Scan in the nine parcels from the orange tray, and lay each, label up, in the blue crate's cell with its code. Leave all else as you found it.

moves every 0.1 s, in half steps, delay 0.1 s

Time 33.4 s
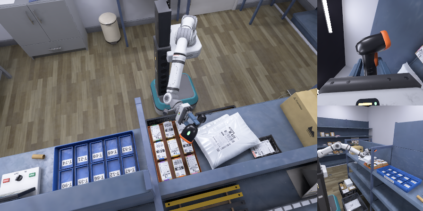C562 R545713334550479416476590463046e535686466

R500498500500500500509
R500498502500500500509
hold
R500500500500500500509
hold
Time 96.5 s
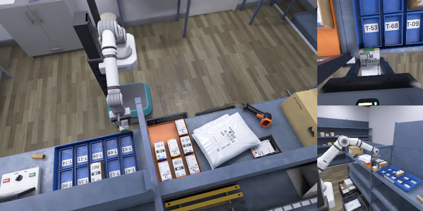C562 R448752351504599484403500477057e433662448

R513500396
R512502411
R507502434
R505496467
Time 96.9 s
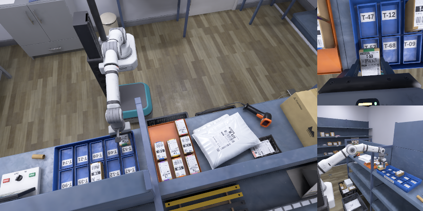C562 R450753331504599484403500477057e435685432

R502496489
hold
hold
R500516498500502500500
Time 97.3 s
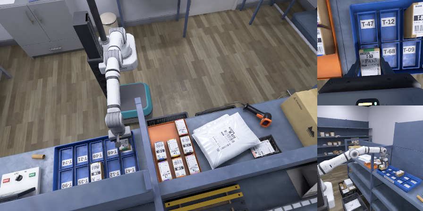C562 R450752327504599483403500477057e435692429

R500532498
R500548498
R500552500
R500552500
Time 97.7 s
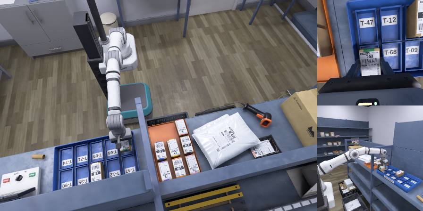C562 R450759326504599483402500478057e435693428

R500542500
R500528500
R500516500
hold
